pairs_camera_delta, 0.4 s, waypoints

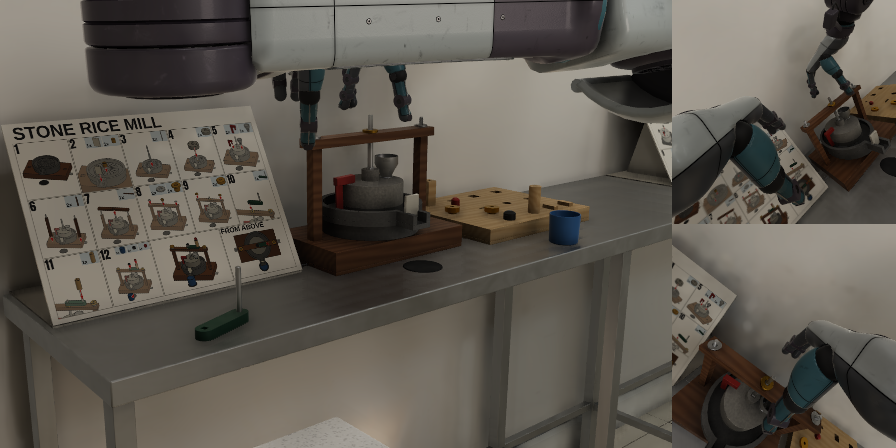R 70 -212 1472, -6 95 32, -71 -26 65, 115, tips 21 -11 153, 34 122 156, 9 126 154. L -56 -163 1213, -3 77 64, 24 62 -74, 111, tips 22 7 153, 33 -123 156, 9 -126 154. Base. Camera 419, 0 -97 -25

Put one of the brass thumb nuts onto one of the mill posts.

R: position x=+56 y=+39 z=+62 rotation rx=-0.8 ry=-9.1 rz=-2.9 grip=-30 thumb thumb_x=+0 thumb_y=+18 thumb_z=+1 index index_x=+0 index_y=-13 index_z=-1 middle middle_x=+0 middle_y=-18 middle_z=+0 | L: position x=+1 y=+0 z=+1 rotation rx=-0.1 ry=+0.0 rz=+0.0 grip=-31 thumb thumb_x=+0 thumb_y=-19 thumb_z=+0 index index_x=+1 index_y=+13 index_z=-2 middle middle_x=+0 middle_y=+18 middle_z=+0 | base forward=+0 left=+0 turn_left=+0.0
